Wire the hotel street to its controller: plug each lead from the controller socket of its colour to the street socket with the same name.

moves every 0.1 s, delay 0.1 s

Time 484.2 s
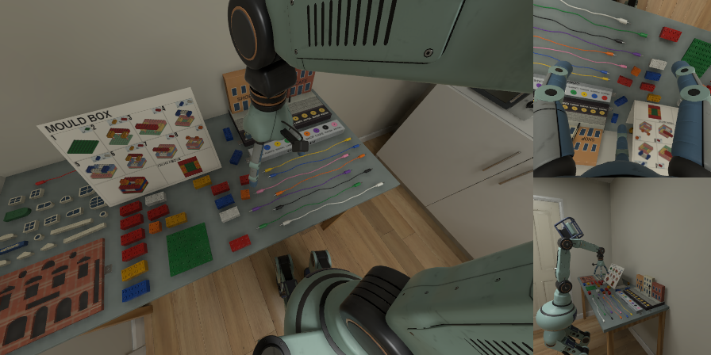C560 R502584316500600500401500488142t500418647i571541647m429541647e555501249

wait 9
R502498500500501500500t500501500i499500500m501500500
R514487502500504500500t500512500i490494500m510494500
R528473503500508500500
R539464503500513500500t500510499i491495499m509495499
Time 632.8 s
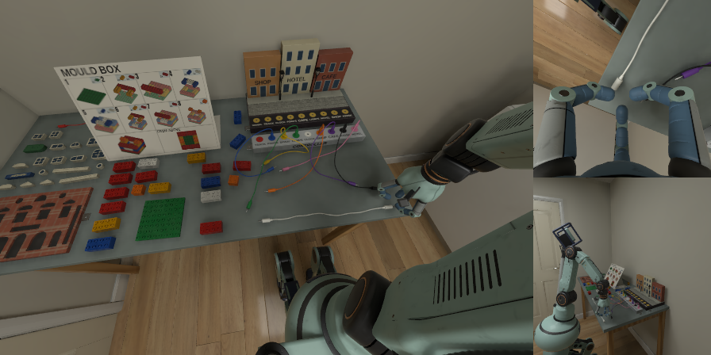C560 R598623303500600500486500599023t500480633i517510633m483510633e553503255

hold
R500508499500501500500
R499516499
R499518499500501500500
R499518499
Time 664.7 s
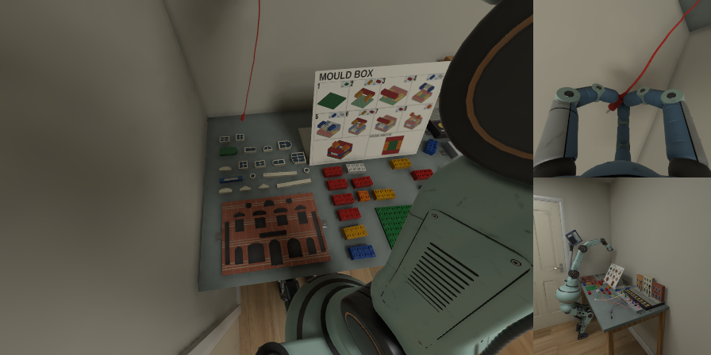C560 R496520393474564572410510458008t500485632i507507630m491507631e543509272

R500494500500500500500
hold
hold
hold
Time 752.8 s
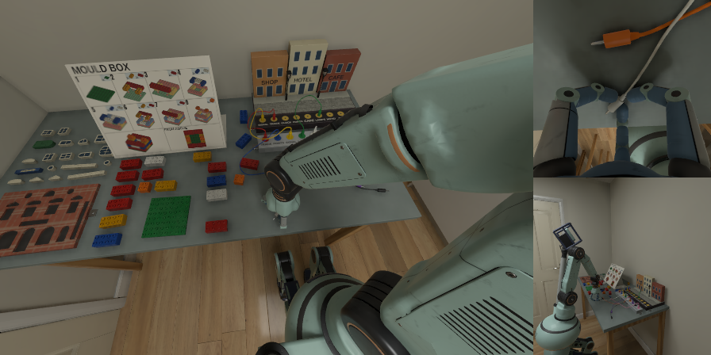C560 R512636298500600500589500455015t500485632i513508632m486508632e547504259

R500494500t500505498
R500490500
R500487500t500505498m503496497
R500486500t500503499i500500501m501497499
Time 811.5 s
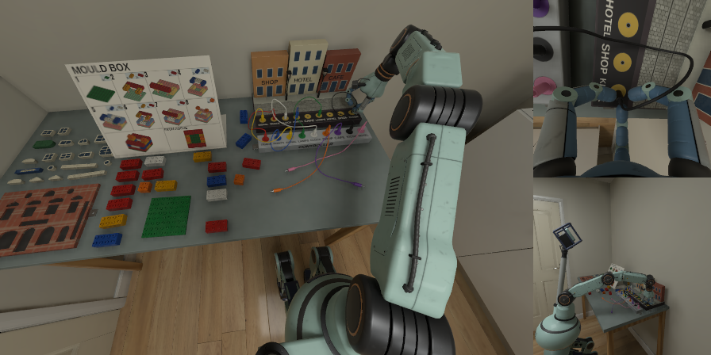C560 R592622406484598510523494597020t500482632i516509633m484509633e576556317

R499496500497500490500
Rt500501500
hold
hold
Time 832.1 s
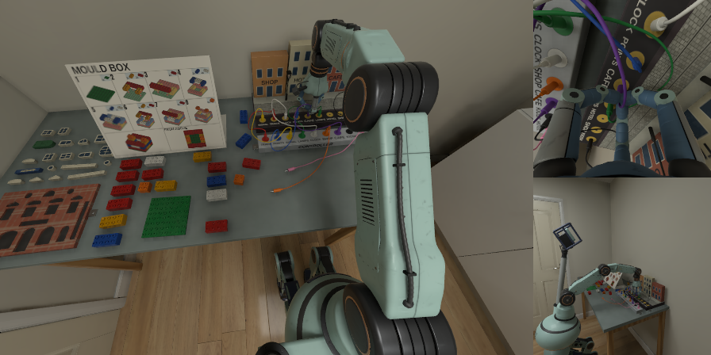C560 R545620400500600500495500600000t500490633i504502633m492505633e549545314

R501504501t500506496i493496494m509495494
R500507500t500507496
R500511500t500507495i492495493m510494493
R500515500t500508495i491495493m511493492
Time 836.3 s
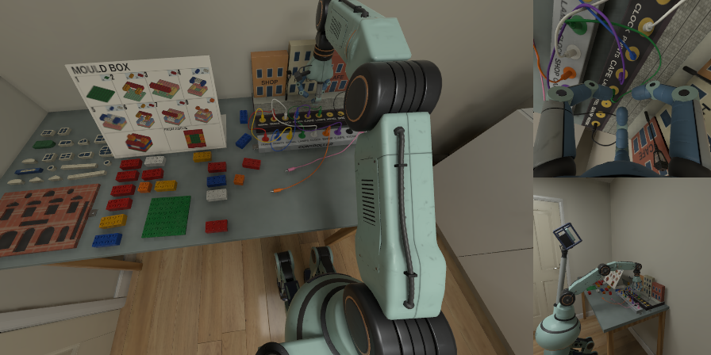C560 R545606400500600500495500600030t500477632i520512633m480511633e549544314

hold
hold
R493500481500486500500t500501500i499500500
R486500461500471500500t500505498i493496497m506496497
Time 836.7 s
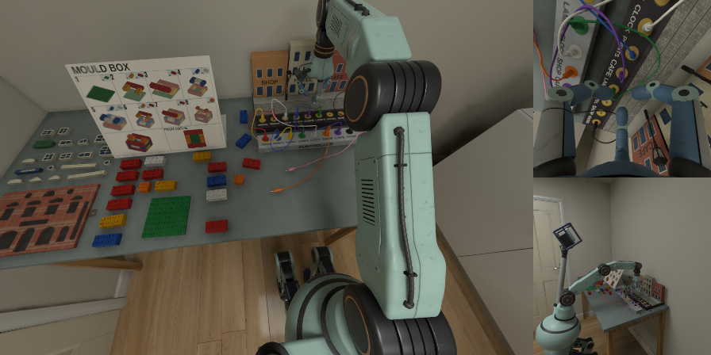C560 R545606400500600500493500600030t500477632i520512633m480511633e549544314

R483498452500462500500t500503500i497498500m503498500
R483499455500458501500t500507497i491495495m509495495
R484500458499456501500t500498501i501500501m499501501
R486500461499456500500t500499501
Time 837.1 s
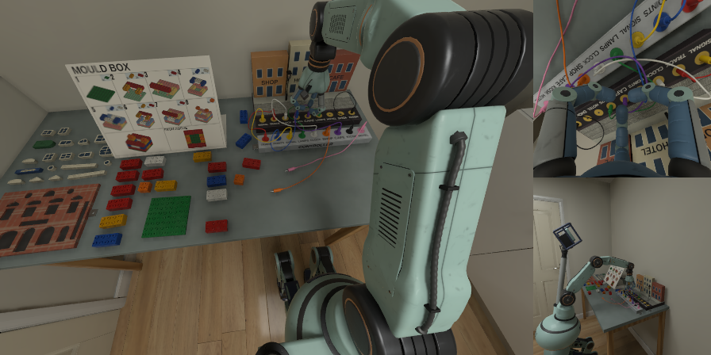C560 R537605381500600501440499580017t500483631i514508630m486508630e547525298

R486500463499455500500i504502503
R487500465499455500500
R488500466499456500500
R488500467500456500500
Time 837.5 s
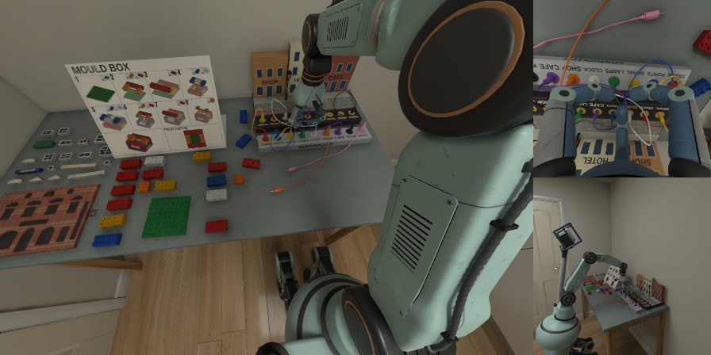C560 R532605365500600500403500526023t500480632i517509633m483510632e546516285

R487500467500455500500
R488499467499456500500
R488500467499456500500
R488500467499456501500
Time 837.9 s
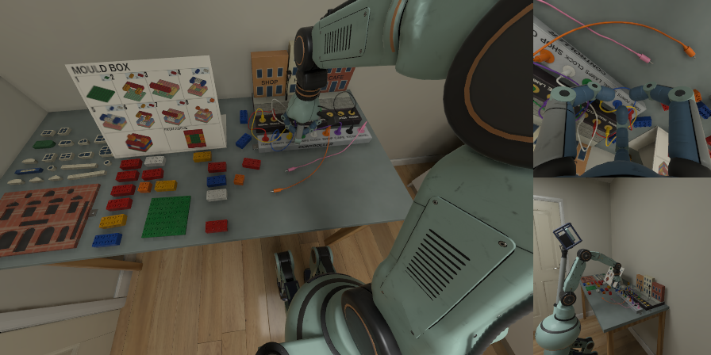C560 R526605350501600501408501461023t500480632i517510633m483510632e546510274

R488500466499456501500
R487501465499456500500
R486503463500457500500
R485506461500456500500
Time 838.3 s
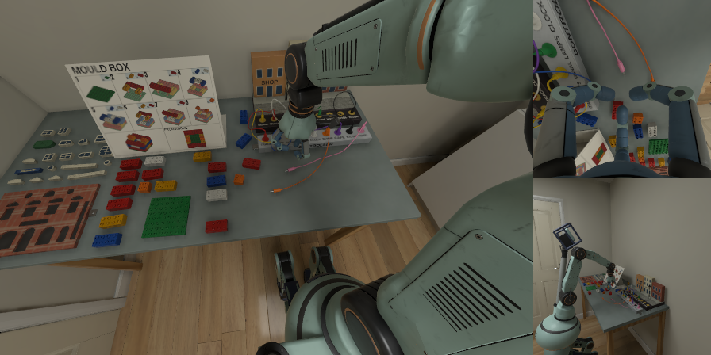C560 R521606335500600500452501412023t500480632i517510633m483510632e548505264

R486516461499457500500
R487525464499460500500
R489528471499472501500
R492527478499483501500
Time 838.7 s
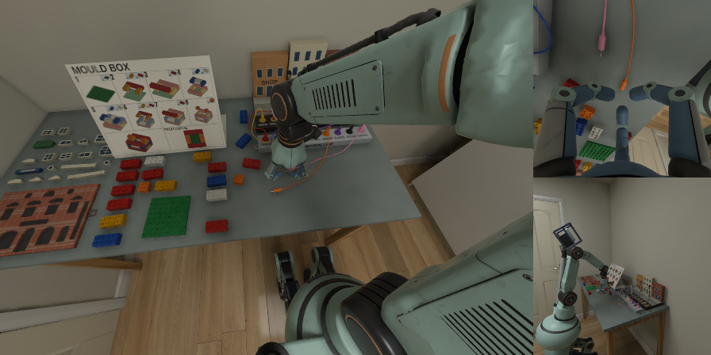C560 R515614319501600500511500401023t500480632i517510633m483510632e550503256

R496520489500493500500
R499513497500498500500
R500508500
R500504501
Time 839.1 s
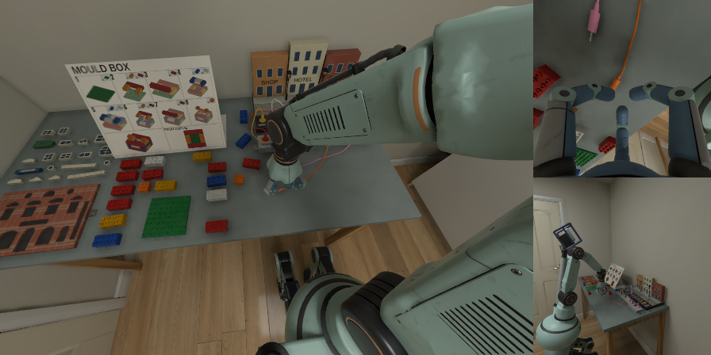C560 R513622315500600500521500402023t500480632i517510633m483510632e549504258

hold
hold
R501500500
hold
R500500500
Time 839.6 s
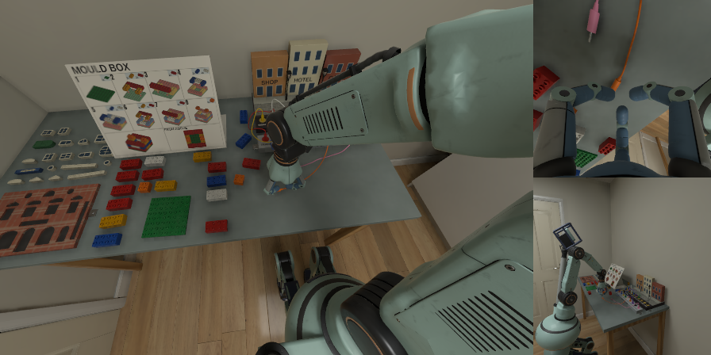C560 R513623315500600500521500402023t500480632i517510633m483510632e549504259

hold
R499505500
R499512501
R499518501500499500500
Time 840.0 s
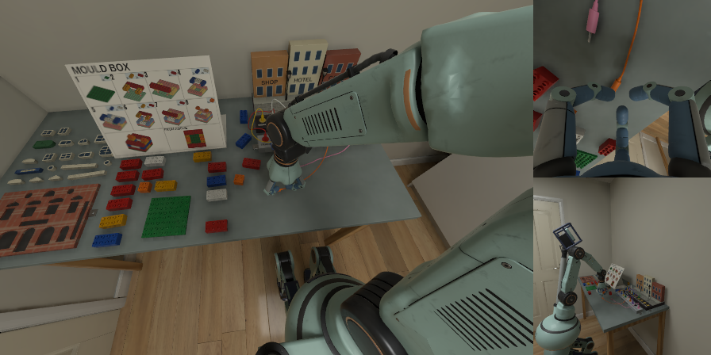C560 R513624315500600500520500402023t500480632i517510633m483510632e548504260

R499519502
R499518501500499500500
R499516500
R500515500
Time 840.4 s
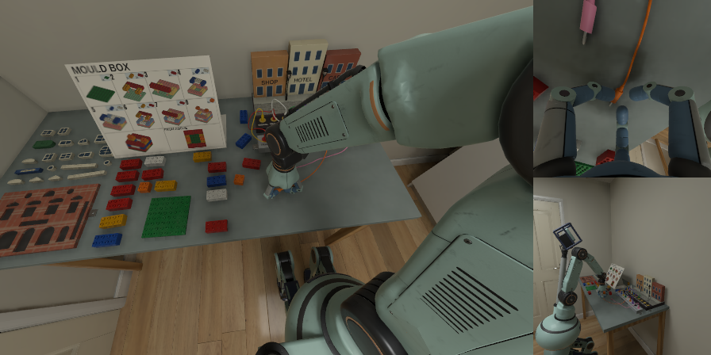C560 R513632316500600500522500402023t500480632i517510633m483510632e545506265

R500512500
R500508500
hold
Rm500500501
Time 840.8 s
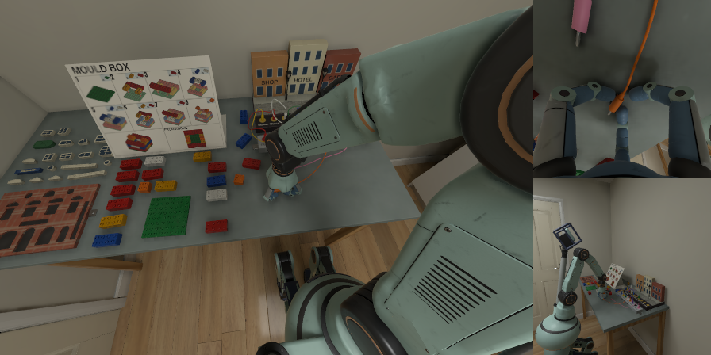C560 R512636316500600500522500402023t500481632i517510632m483510632e543507268

Rt500499501
hold
Rt500504501i496498501m504498501
hold
Rt500504500i496498500m504498500
Rt500499500i499500500m500499500
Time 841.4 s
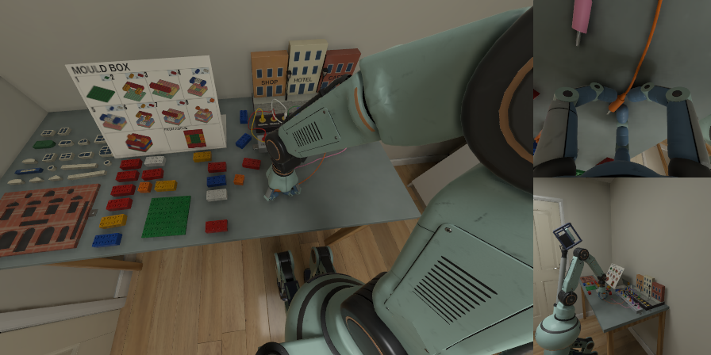C560 R512636316500600500522500402017t500484632i514508632m486509632e543507268

Rt500501499i497498498m503498498
Rt500504498i494497497m505496497
Rt500505498i493496496m507496496
hold
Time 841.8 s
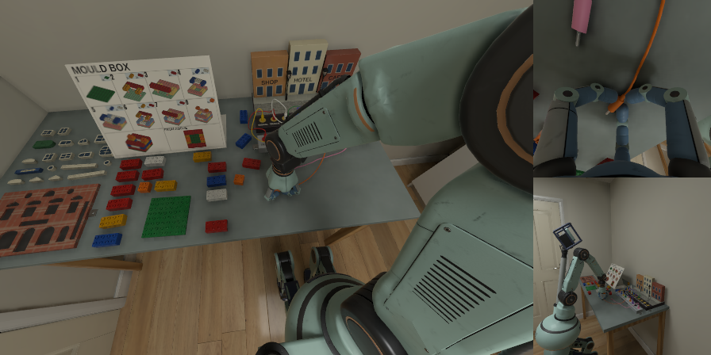C560 R512636316500600500522500402012t500485631i511507631m488507631e543507268

R500498499
R500495499t500505498
R500491500m503496498
R500488500i498497499
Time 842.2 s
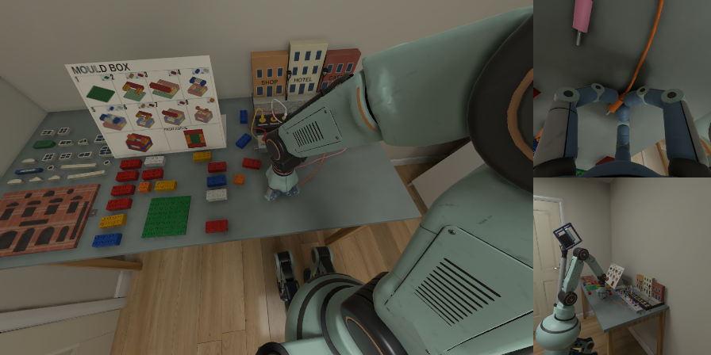C560 R512635316500600500522500402008t500485632i508506629m491508630e544507268

R500485500
R500483500
R500487500
hold
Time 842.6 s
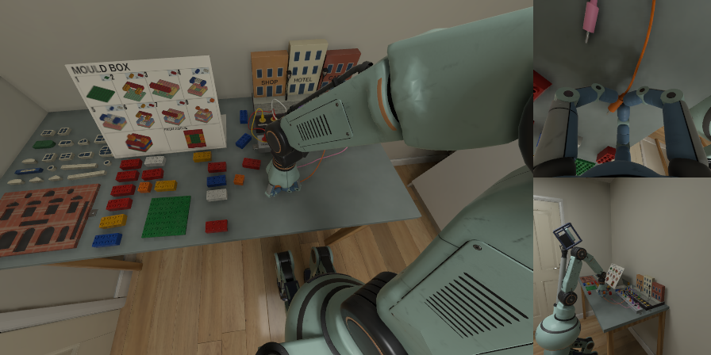C560 R512628316500600500522500402008t500485632i508506630m491507630e546505264

hold
R500500500
hold
hold
R500484500t500509495i493494494m508493494
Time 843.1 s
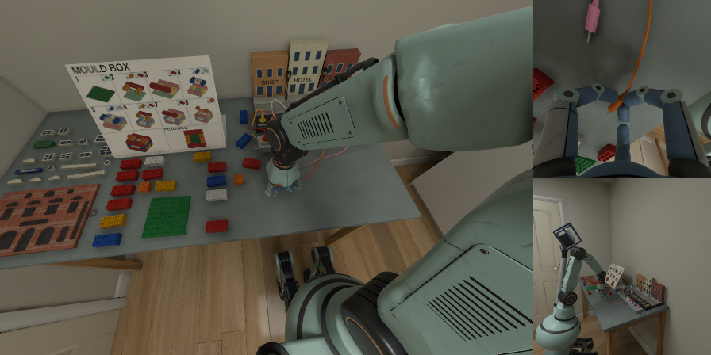C560 R512627316500600500522500402008t500485632i508506630m491507630e546505263

R501466501500502501500t500514490i487491487m514489487
R503454503500509503500t500516489i486490485m515488485
R506450507500517505500t500516489i486489486m515487485
R513460516500523507500t500516490m514487486
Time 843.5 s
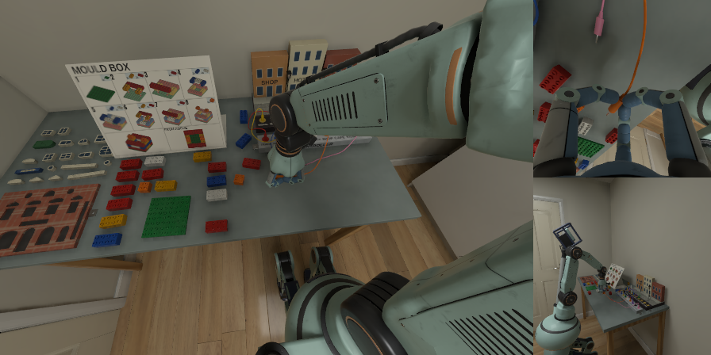C560 R513612317497600501513501401005t500486631i506506629m493508630e551503255

R519473524499527508500
R522487527498528509500
R522494527497528509500
R522497527496528509500
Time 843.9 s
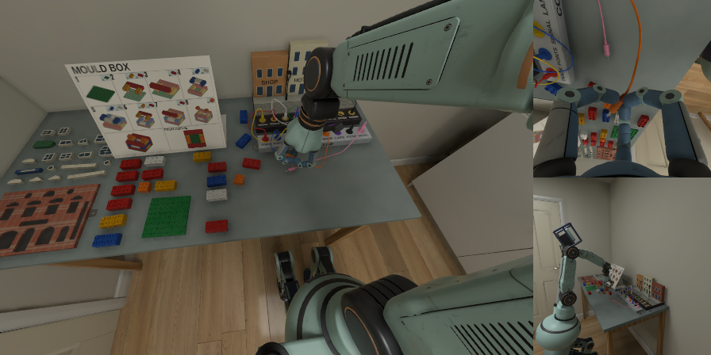C560 R521602327484599502473498404005t500487631i506506630m494508630e553502250

R521498526496528509500
R520499524495527509500
R519499523494527509500t500515491i485488485m514486485
R519499523493527509500
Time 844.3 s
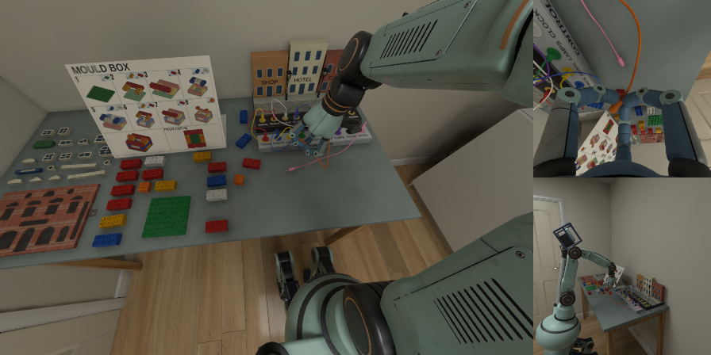C560 R530601338472596504438485423005t500487631i506506630m494508630e552503256

R519499522492527509500
R518499521492526509500
R518499521491526510500
R518499522490526510500
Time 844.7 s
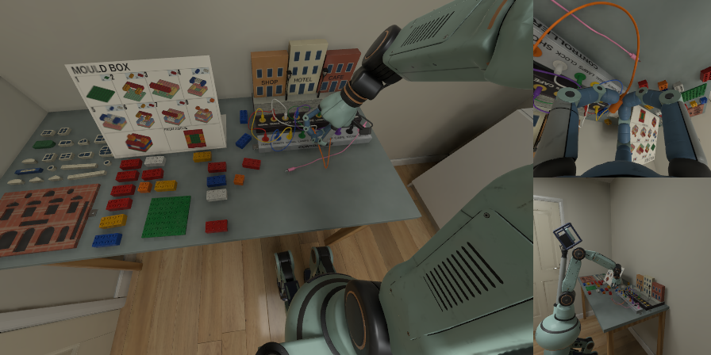C560 R538600347460591506417467456005t500487632i506506630m494508631e553505264

R517499522489525510500
R517499521488524511500
R518499521488524511500
R518499521487523510500t500515490i486487484m514485484
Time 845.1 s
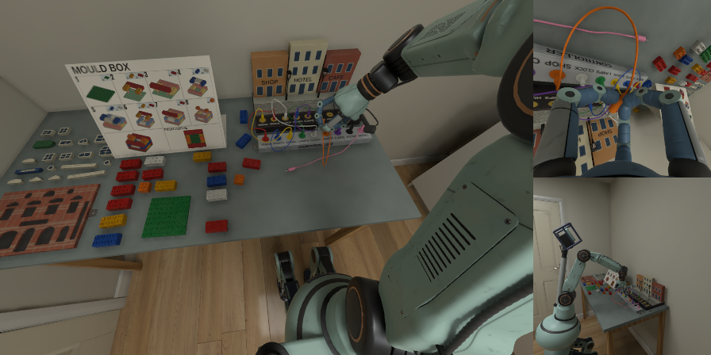C560 R545599356448585508414448496005t500487632i506506630m494508631e557509274

R517499521486523511500
R517499521485523511500
R518499522484522511500
R518499523484522511500
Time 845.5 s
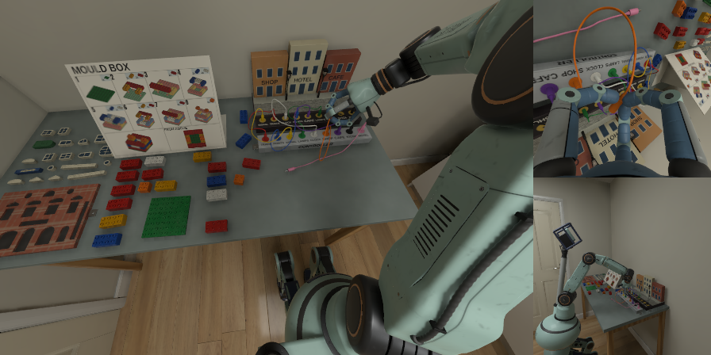C560 R552598366438578509429439536005t500487632i506506630m494508630e562515284

R518500523483521512500
R519499524482520512500
R519500525481520512500
R518500527481520512500
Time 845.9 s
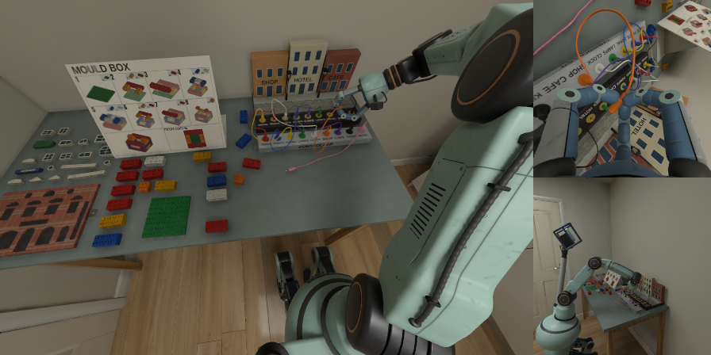C560 R560598376428569510456444570005t500487632i506506630m494508630e570523294

R518500529481519512500
R517500532480518512500
R515501535480517512500
R515505540479516512500
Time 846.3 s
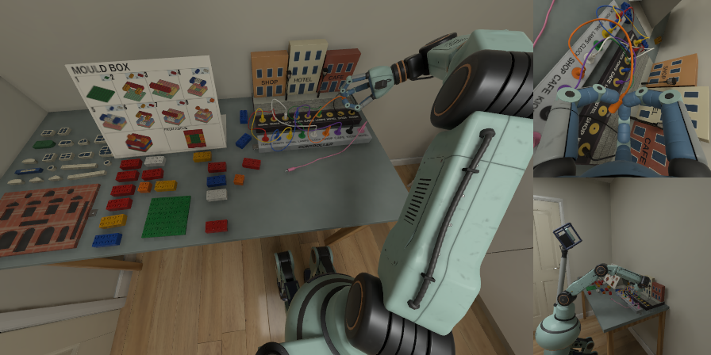C560 R567597389420559512487464592005t500487631i506506630m494508630e579537305

R514510541480515512500
R510526534486511509500
R506542522494505504500
R502544512498502502500
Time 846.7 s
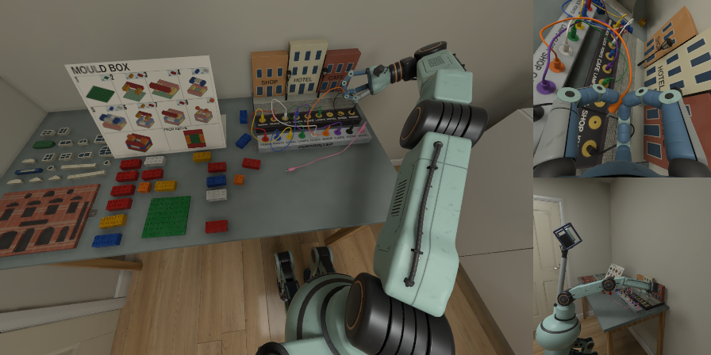C560 R572605404415551513507487599005t500487631i506506630m494508630e588564316

R501537505t500517489i485489485m516487484
R500524501
R500513500
R500507500
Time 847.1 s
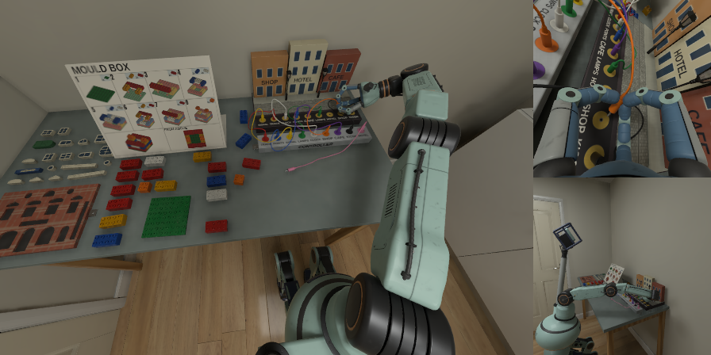C560 R573618406414550513508488599005t500488631i506507630m494508631e590577320

R500504500
hold
hold
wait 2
R503501498
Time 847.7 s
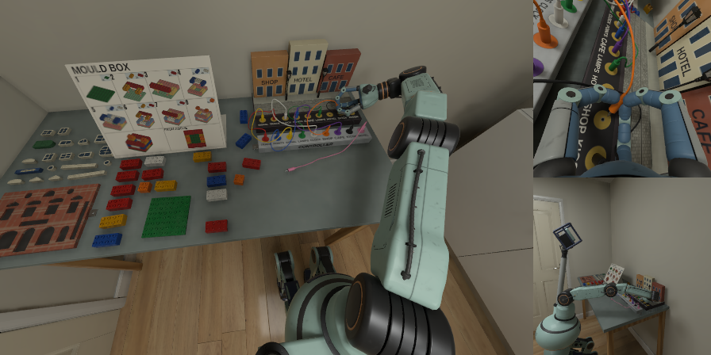C560 R573620406414550513509488599005t500488631i506507631m494508631e590577320

R505502495
R503503497
R501503499
R500503501
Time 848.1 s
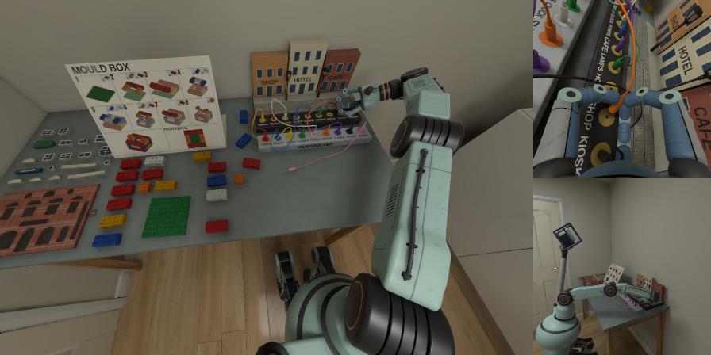C560 R574620405414550514509488599005t500488631i506507631m494508631e590576319

R500502501t500515490i485488485m515486484
R500503500
R501503500
hold
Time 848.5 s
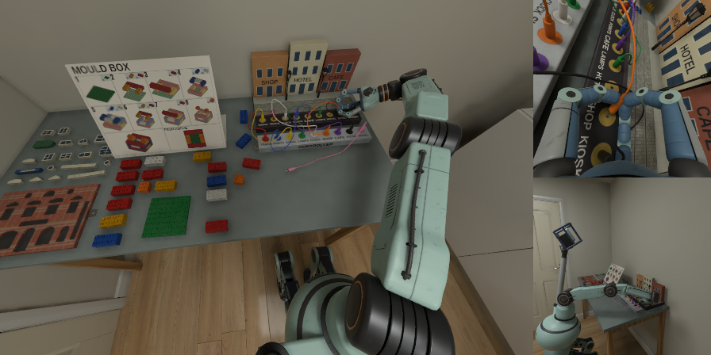C560 R574622405414550513509488599005t500488631i506507631m494508631e591577319

R501502500
hold
hold
hold
R503501500499501499500t500514491i487489487m513487486
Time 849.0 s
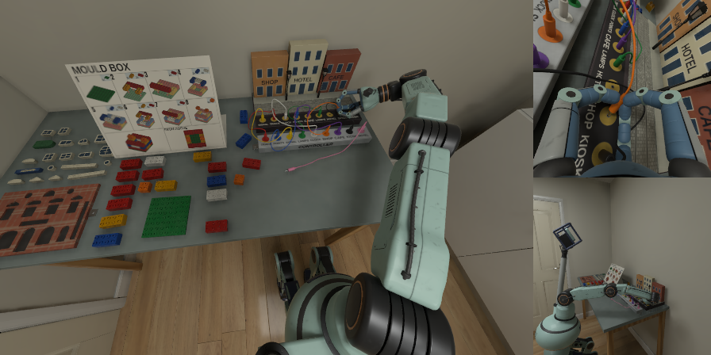C560 R574622405415550513508488599005t500488631i506507631m494508631e591577319

R506502500498501498500t500512493i489490489m512488489
R508502500498501497500t500511493i490491490m510489490
R509502500497501496500t500511494i490491491
R509502500497501494500i490492491m508490491
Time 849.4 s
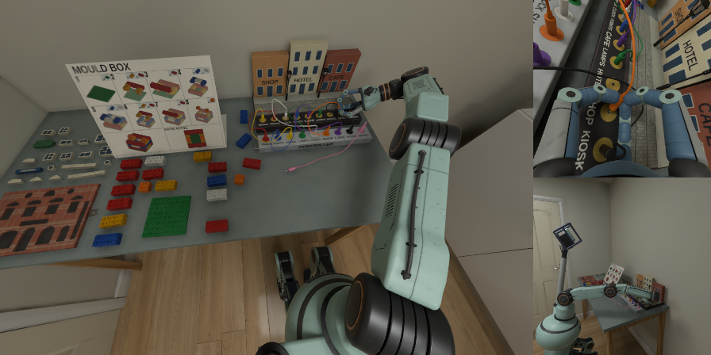C560 R576622405417553513509490599005t500487632i507507631m495508632e591578320

R510504500497501492500t500511494i490492492
R509504500498501490500i490492492m507490492
R507505500498500489500m506490492
R503503500499499488500
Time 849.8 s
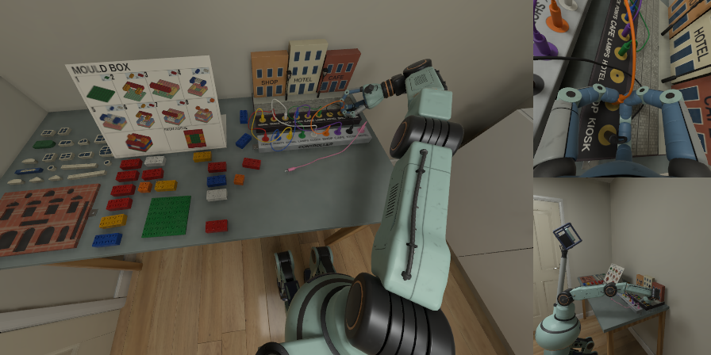C560 R579622405424563512509492599006t500486634i507506631m496509632e591576319

R502503500500498488500
R501504500500498489500
R500504501500499491500i491493493
R500504501m505490493
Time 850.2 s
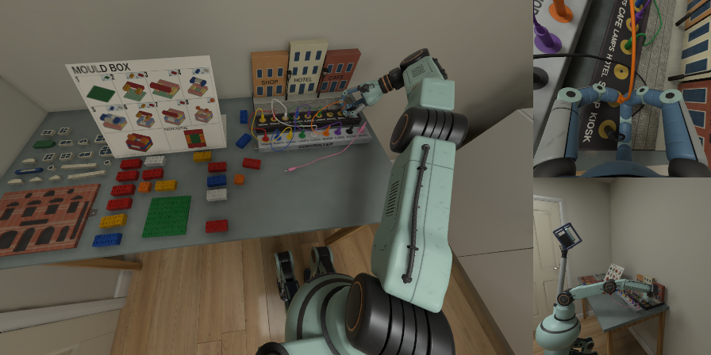C560 R580623405434575510505491599006t500486634i507506631m496509631e587570319

hold
hold
R501503501t500511493m505491493
R501501501499500499500t500508495i495495496m502493496
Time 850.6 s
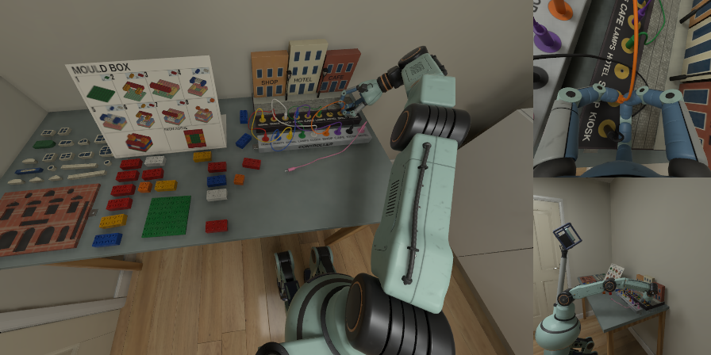C560 R580623405436576510505491599006t500486634i507506631m496509631e586568319

R501501501499500496500t500502497i502499499m495497499
R500500500499500491500t500497498i507502501m490500501
R499499500497500481500t500497499i508503502m489500502
R497497500495500472500i508503502m491501501
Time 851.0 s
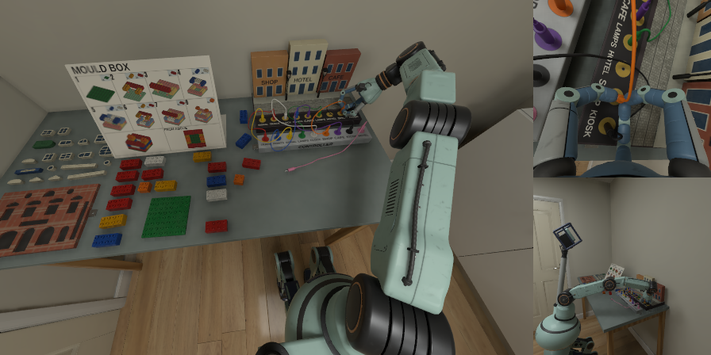C560 R580623405444583509504492600012t500484633i511507631m490508632e584566319

R497494500495500466500i504501501m493501501
R497492500495500465500i501500500
R498492500496500472500m497499500
R499494500497500481500m499499500
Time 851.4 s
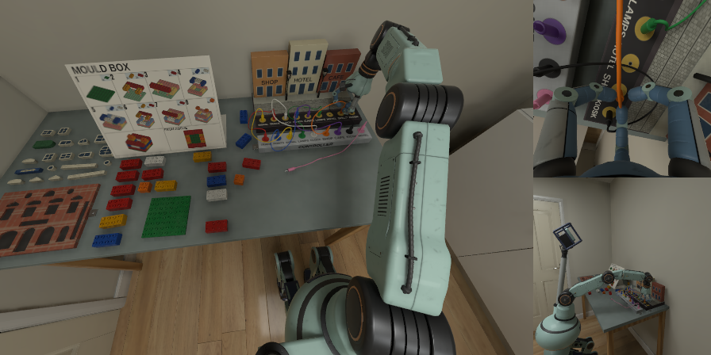C560 R580621405487599502502498600021t500483633i516509632m482510633e571556319

R500496500498500490500i499500500m500499500
Rm501499500
R500501500500500499500m503500500
hold
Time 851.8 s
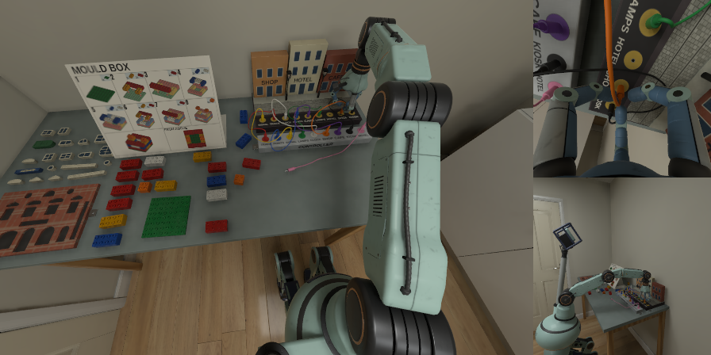C560 R580620405500600500502500600020t500482633i515509632m482509633e566555319

hold
Rt500505500i496497500m505498500
R500501500
R500502500t500505500i496497500m505497500
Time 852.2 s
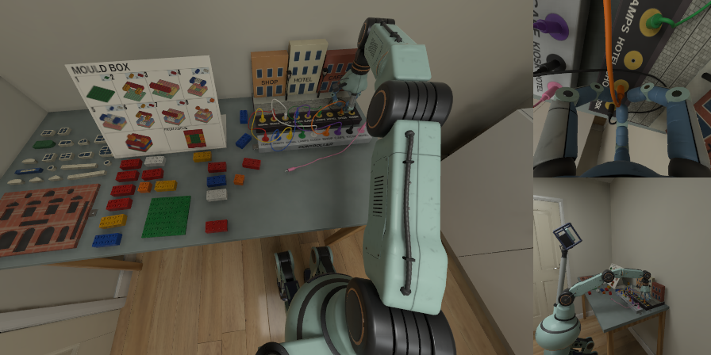C560 R580620405500600500502500600015t500485633i513508633m486508633e566555319

R500502500t500504500i496498500m505497500
R500503500t500505500i496498500m505497500
R500504500t500505500i496498500m505497500
R500508500t500499500i496498500m500500499
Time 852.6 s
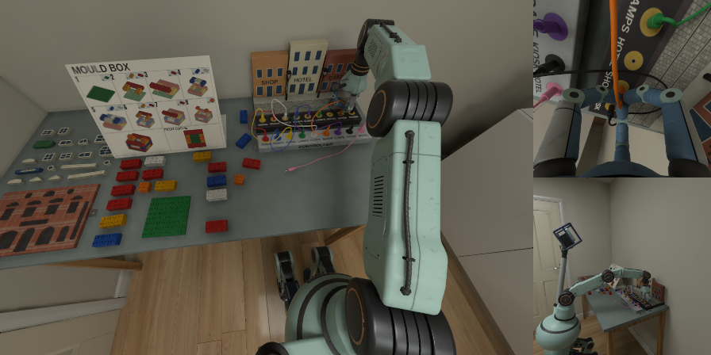C560 R580621405500600500502500600004t500490633i509505633m491506633e566555319

R500512500t500500499i499500500m501498499
R500516500t500504498i495497497m506496496
R500515500i496498497
R500515500
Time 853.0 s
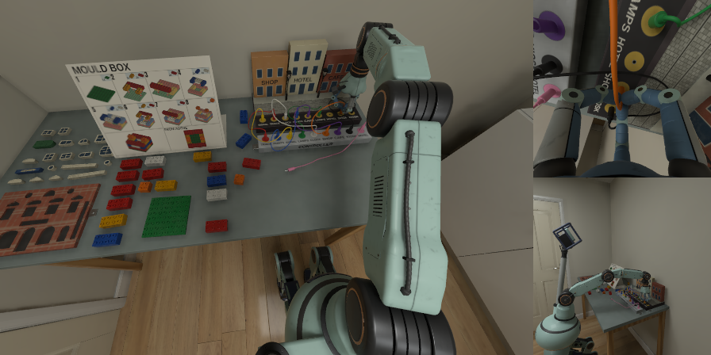C560 R581622405500600501502499600003t500490631i507504632m491506632e566555319

hold
hold
R499507501
R499500501
R500499501
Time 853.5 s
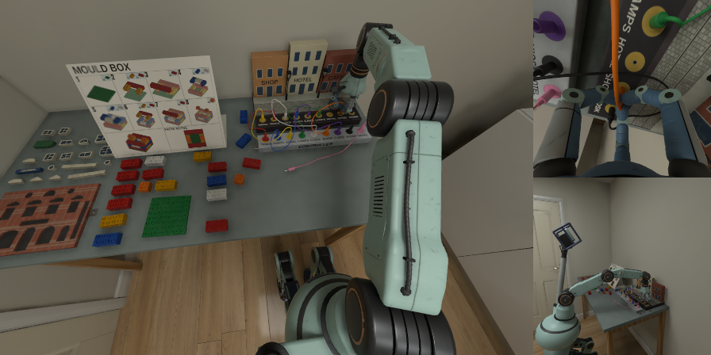C560 R581622405501600501502499600003t500491631i507504631m491506632e566555319

Rt500504498m505496497
Rt500505497i495497496m506496496
Ri494496496m507496495
hold
Rt500501498i498499497m503498497
Rt500493500i506504500m494503499
Rt500487501i512507500m489506500
Rt500486502i512507501m488507501
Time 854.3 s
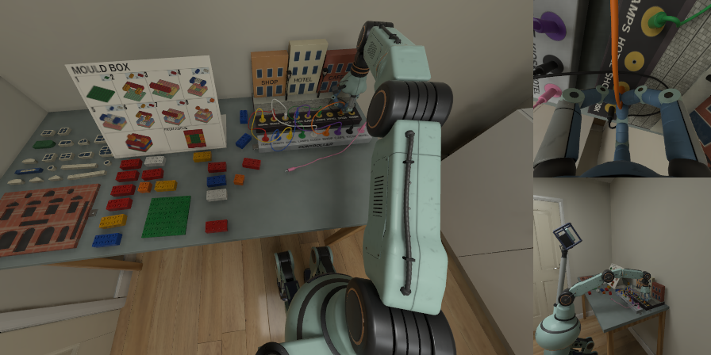C560 R581622405500600500502500600003t500489632i508505631m492505632e566555319

Rt500492500
Rt500498499
Rm499501500
hold
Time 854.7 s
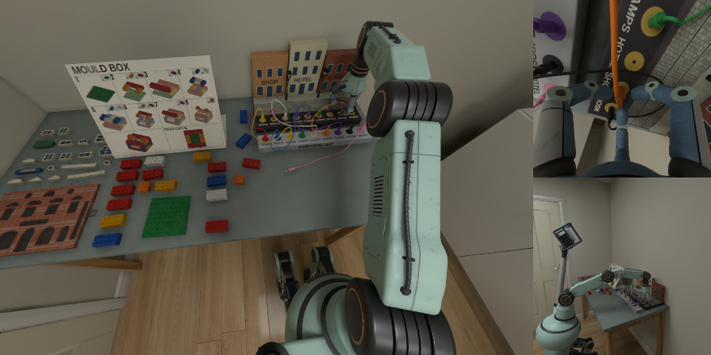C560 R581622405500600500502500600029t500477632i520511632m480512633e566555319

R500499500
R500498500
R500496500
R500493500501500500500
R500486500
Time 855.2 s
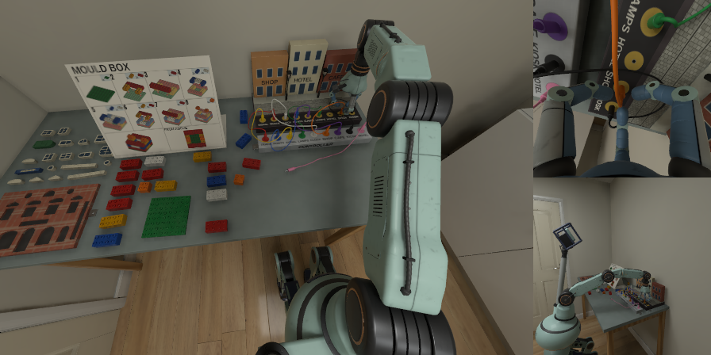C560 R580621405500600500502500600029t500477632i520512632m481512633e566555319

R500479500502500500500
R500474500502500500500
R500471499502500500500
R500478500502500500500
